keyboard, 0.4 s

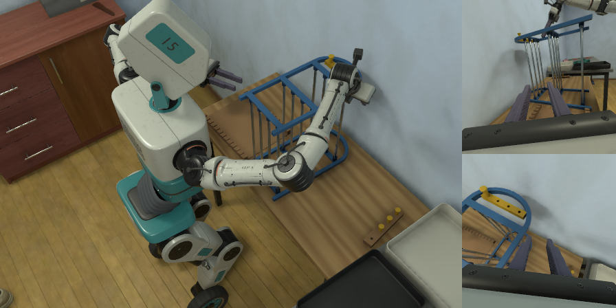R 328 1056 1055, 34 81 47, 80 2 -61, 36. L -75 1266 1384, 85 0 -53, -53 0 -85, 40. Base. Camera 2189, -6 78 63, 100 8 0

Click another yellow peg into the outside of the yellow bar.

R> d25 f50 s75 q1
